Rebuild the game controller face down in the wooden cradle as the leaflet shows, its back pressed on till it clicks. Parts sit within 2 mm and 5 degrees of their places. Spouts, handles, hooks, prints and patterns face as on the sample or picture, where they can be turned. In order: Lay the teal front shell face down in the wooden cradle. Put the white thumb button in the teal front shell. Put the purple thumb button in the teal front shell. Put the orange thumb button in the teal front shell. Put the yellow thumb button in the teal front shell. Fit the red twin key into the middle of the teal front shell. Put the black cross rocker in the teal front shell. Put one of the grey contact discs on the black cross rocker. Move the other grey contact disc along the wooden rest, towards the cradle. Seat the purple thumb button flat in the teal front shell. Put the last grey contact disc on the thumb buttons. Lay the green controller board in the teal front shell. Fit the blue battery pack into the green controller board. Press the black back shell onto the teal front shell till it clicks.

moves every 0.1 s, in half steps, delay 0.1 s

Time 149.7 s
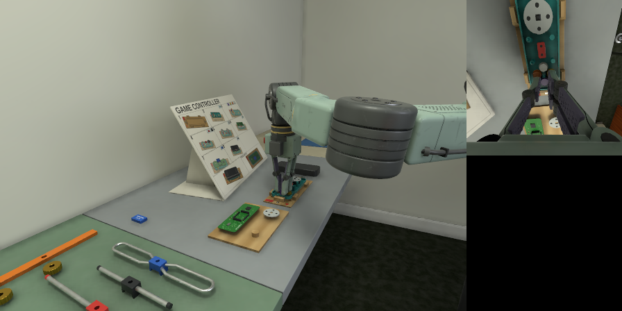C517 R531577426500600500580500440013e544523337

hold
R500500500500500500505
hold
hold
hold
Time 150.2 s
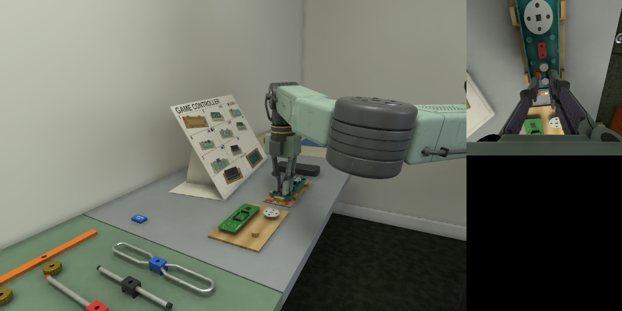C517 R531577426500600500580500440018e544523337

hold
hold
R499480494
R494460487500492500500
R486456465500464500500
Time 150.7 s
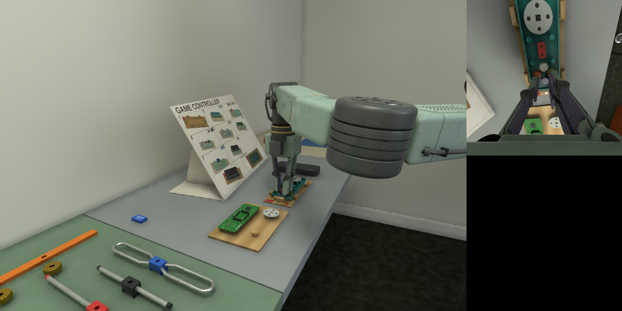C517 R531576425500600500580500440018e544522336

R479470447500432500500
R477484439500410500500
R476490443500400500500e527492456
R479494447500398500500e526490462
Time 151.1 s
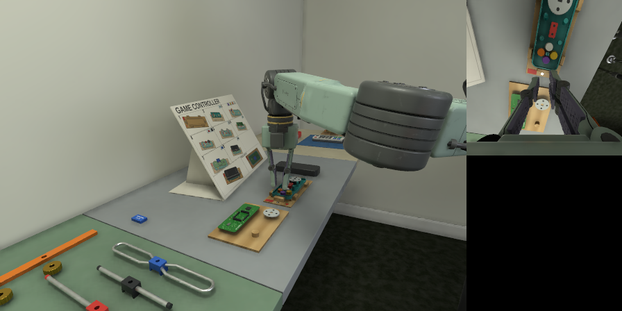C517 R528570416500600500597500476018e549517329

R479498450500400500500
R478500444500404500500
R476504440500412500500
R478510451500438500500
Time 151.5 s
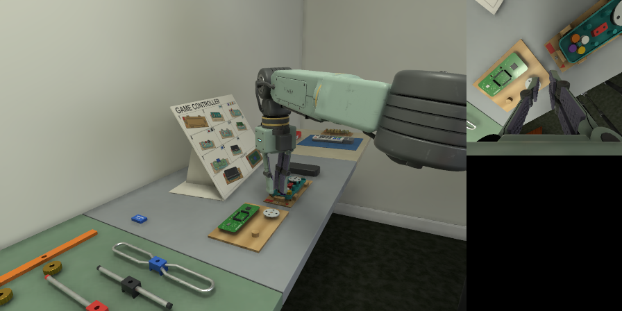C517 R523569405500600500589500546018e554515321

R487516468500470500500
R494512487499492502500
hold
R500500500
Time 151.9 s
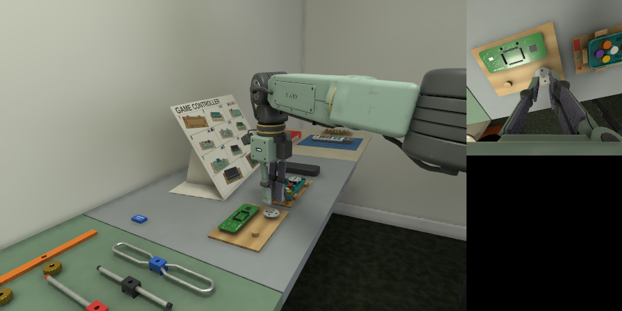C517 R520571398500600500572500569018e558515316

hold
hold
R500500500500500500529
hold
hold
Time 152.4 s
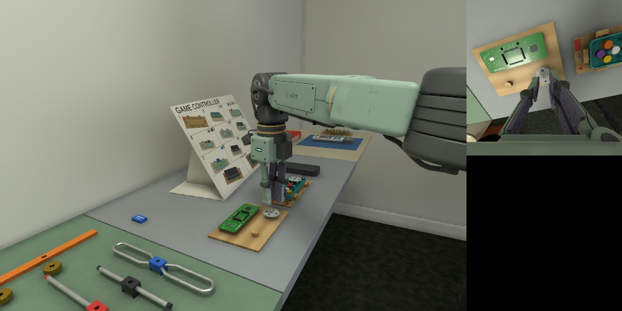C517 R520571398499600500572501569018e558515316

hold
hold
hold
hold
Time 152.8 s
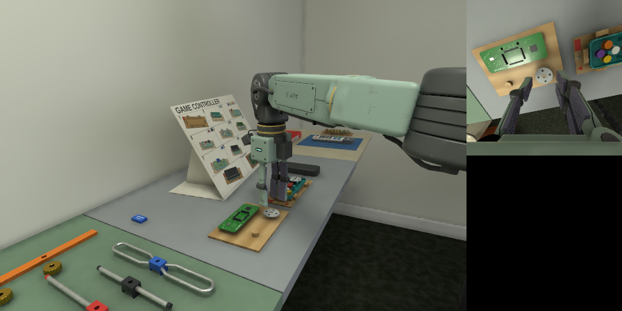C517 R520571398499600500572501569047e558515316

hold
R500512500
R499532497
R499542497
R500536500501500498500
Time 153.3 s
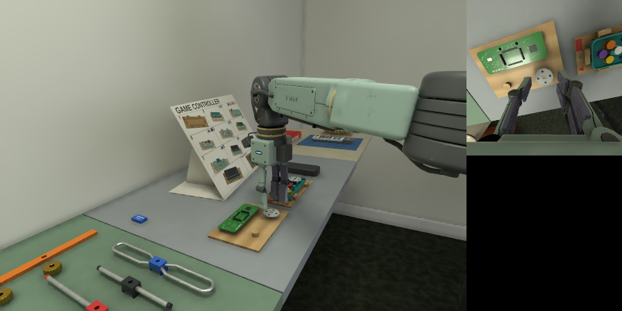C517 R520574398499600500572501569047e558516316

R502524501
R500508500500500500500
hold
hold
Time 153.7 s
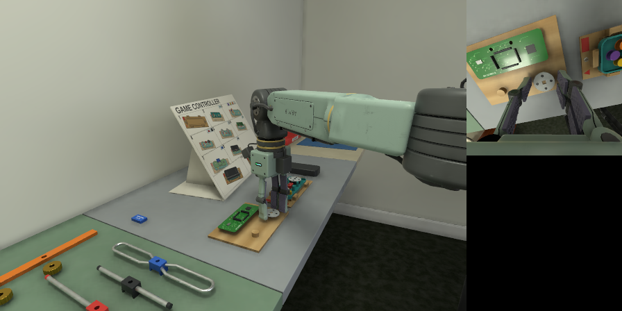C517 R520579398500600500572500569047e558519316

R500500500
R500500500500500500486
hold
hold
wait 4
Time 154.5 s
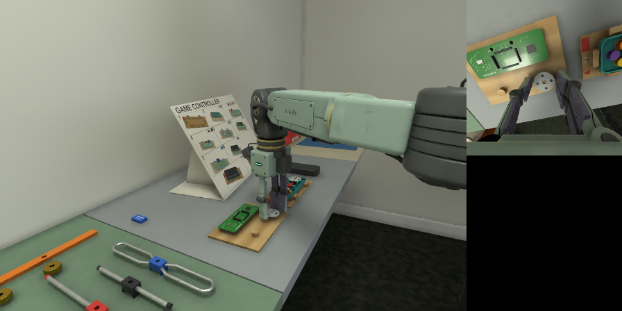C517 R520579398500600500572500569041e558519316

hold
hold
hold
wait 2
R501478503
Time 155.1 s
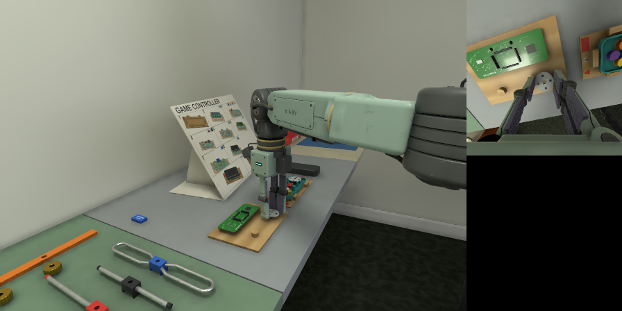C517 R520579398500600500572500569034e558519316

R502458508500504500500
R511452528500526500500
R522466549500552500500
R524478560500576500500e469506539
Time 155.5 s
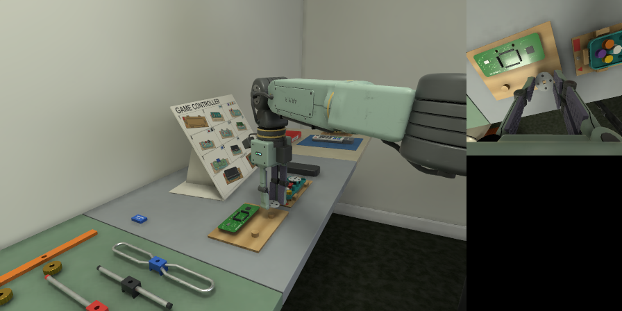C517 R521573400500600500577500564034e557516317

R524490557498588499500
R522496551498596499500
R522500549500598500500
R520500548501598498500
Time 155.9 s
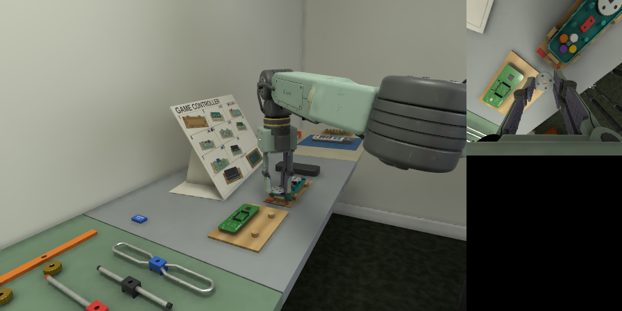C517 R526570411500600499599500511034e551517325

R522502549501594498500
R524504557500592500500
R525508558502580501500
R519514545500552500500
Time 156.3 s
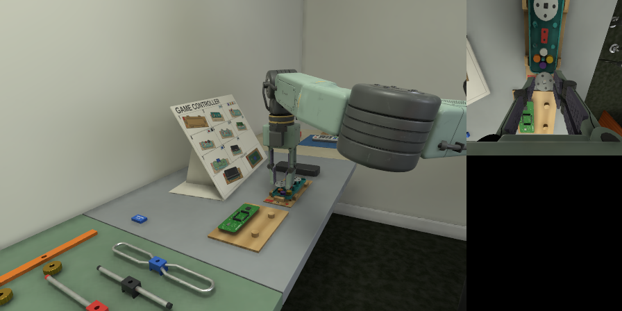C517 R530570422500600500584500446034e546519334

R512518526501524498500
R504512512
hold
R500500500
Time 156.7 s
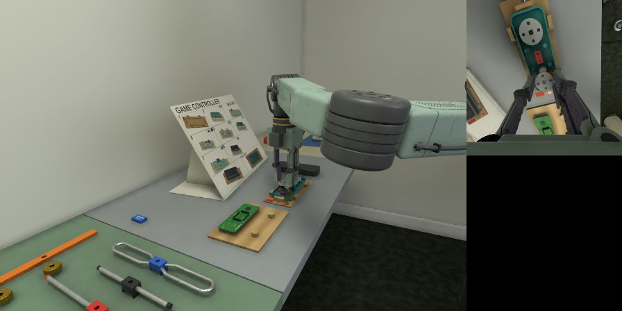C517 R533573428501600500568500427034e543521339

hold
hold
R500510500
R503520499
R503522499499500502500
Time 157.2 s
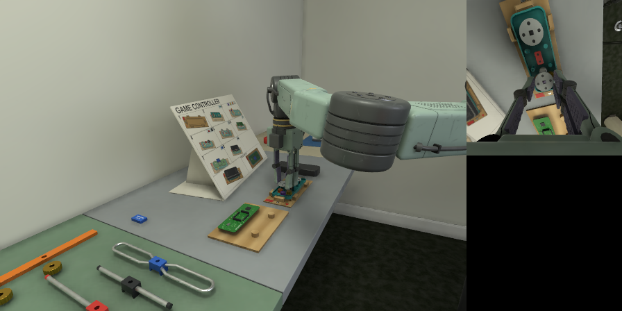C517 R533574428501600500569500427034e543521339

R500518500
R500510500
hold
hold
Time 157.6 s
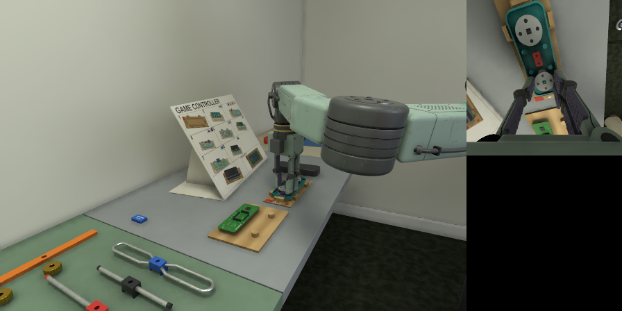C517 R534577428500600500569500427034e543523339

hold
R500500500500500500509
hold
hold
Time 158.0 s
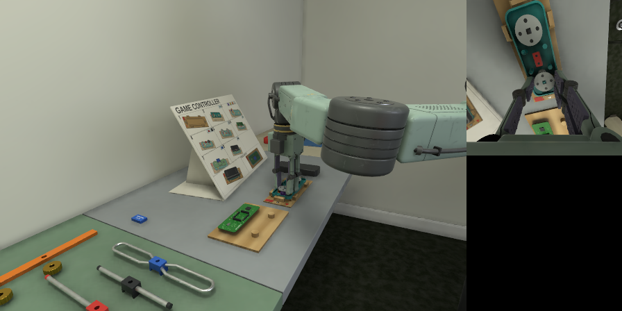C517 R534577428500600500569500427039e543523339

hold
hold
hold
R497480498
R491464492
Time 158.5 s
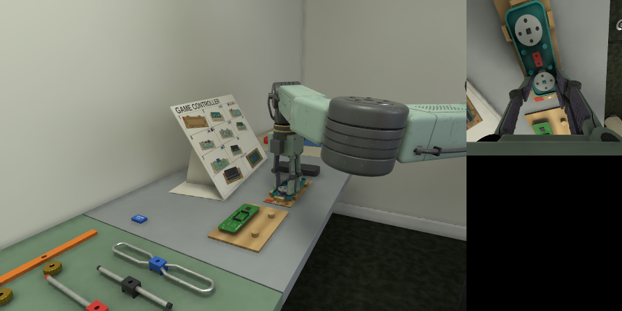C517 R534577428500600500569500427044e543523339

R470458469500494500500
R447466446500490500500
R427474424500482500500e525498452
R420480417500476500500
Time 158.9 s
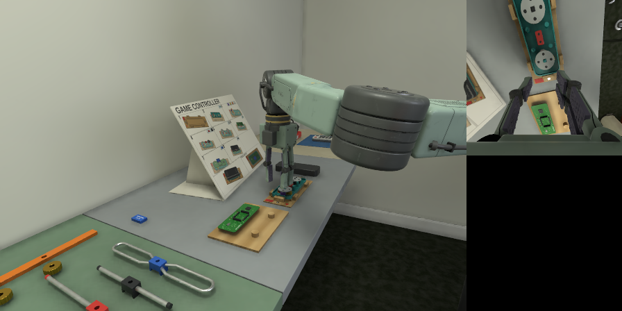C517 R526569421500600500572500431044e545519335

R416486412500470500500
R414488411500470500500
R425494420500478500500
R439498436499486502500
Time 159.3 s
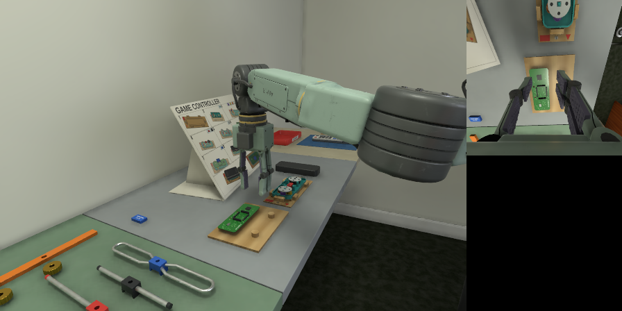C517 R508566403500600500585500447044e551519325

R461508460499492502500
R477514476
hold
R497504498
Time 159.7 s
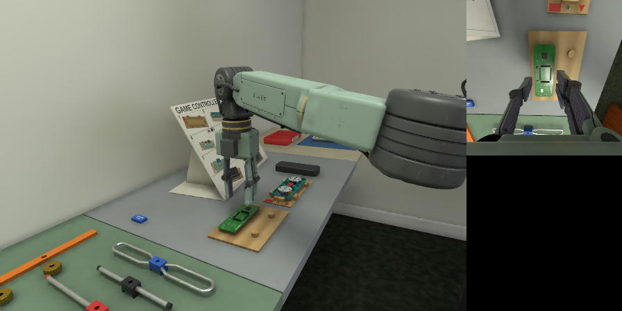C517 R501568395500600500587500451044e553520322

hold
R500500500
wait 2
R502518501500500500514
R502538501
R500550500
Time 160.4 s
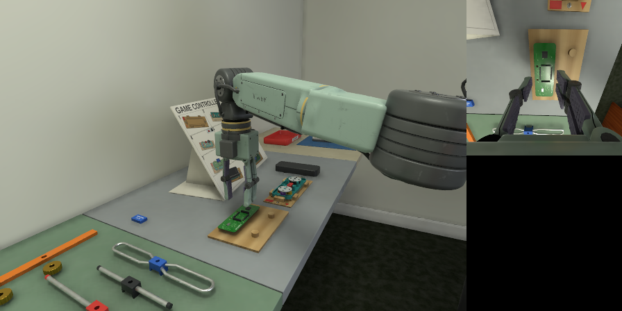C517 R501569395500600500587500451045e553521322

R500546500
R500536500
R500526500
hold
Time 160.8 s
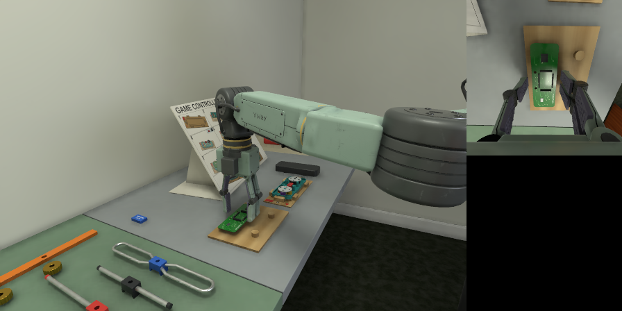C517 R501578395500600500587500451058e553525321

R500504500
hold
hold
R500500500500500500483
hold
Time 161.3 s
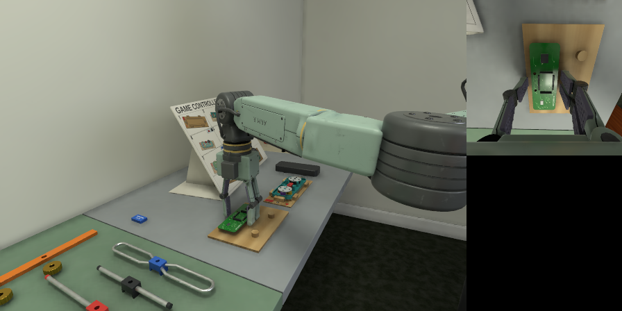C517 R501580395500600500587500451058e553526321

hold
hold
hold
hold
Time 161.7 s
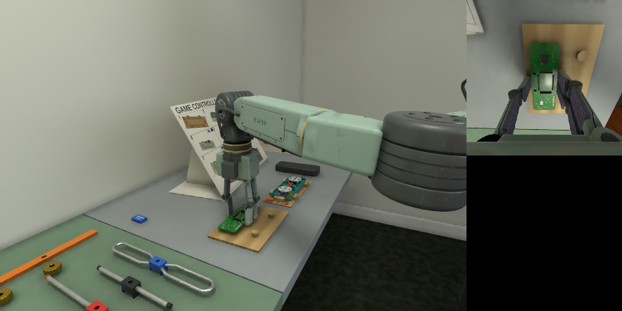C517 R501580395500600500587500451046e553526321

hold
R500500500500500500494
hold
hold
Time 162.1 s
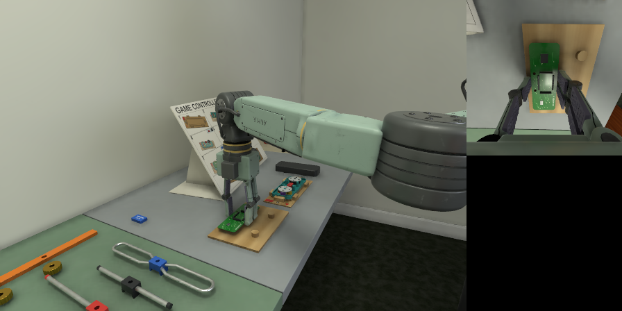C517 R501580395500600500587500451046e553526321

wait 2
R502478501
R506458506
R524452526
R543462548
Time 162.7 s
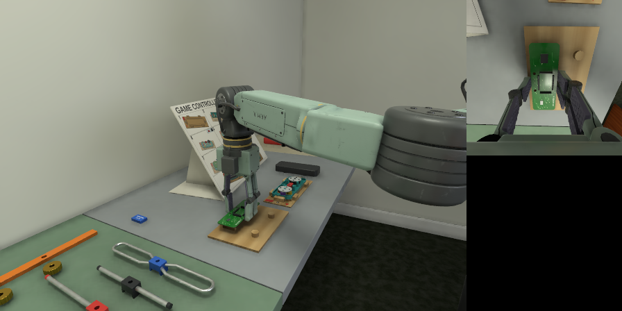C517 R501576396500600500587500451046e553524321

R563474572498502499500
R576484587e475492541
R581494593500502500500e472500546
R582500591
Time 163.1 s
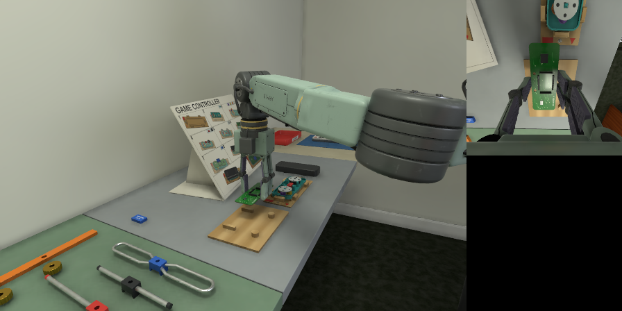C517 R513570409500600499587500450046e549520327

R585500595501502498500
R582504591501502498500
R569506578
R557510564
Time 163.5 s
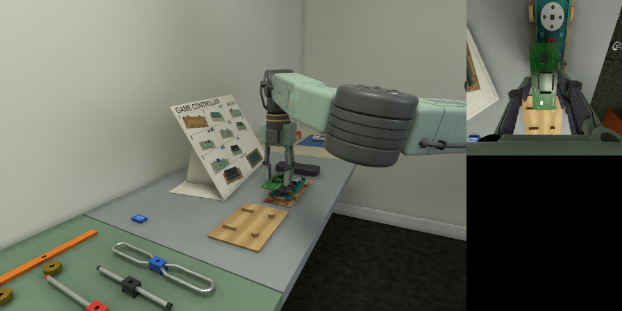C517 R530570428500600499586500449046e543519339

R536514541
R520518522
R506514509
hold
